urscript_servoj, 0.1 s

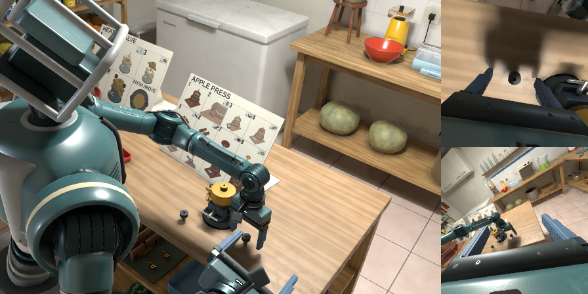R joints -11 29 62 138 -78 82 -7, 328 -343 357, 81 56 -18, 50 -82 -28, 110. L joints 66 7 -82 67 66 -85 83, 501 -1 33, 0 0 -100, -40 92 0, 88. Torso joints 406. Base. Camera 3 -795 949, 37 75 -55, 92 -39 8
servoj([-0.1834, 0.5022, 1.0898, 2.4124, -1.3578, 1.4296, -0.1279]) # right
rq_move(0) # right
servoj([1.1507, 0.1190, -1.4380, 1.1650, 1.1568, -1.4777, 1.4497]) # left
rq_move(52) # left
set_torso([0.406])
set_base([0.000, 0.000, 0.0000])

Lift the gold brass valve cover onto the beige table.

servoj([1.1671, 0.1267, -1.4253, 1.1904, 1.1659, -1.5041, 1.4601]) # left
set_base([0.000, 0.000, -0.0001])
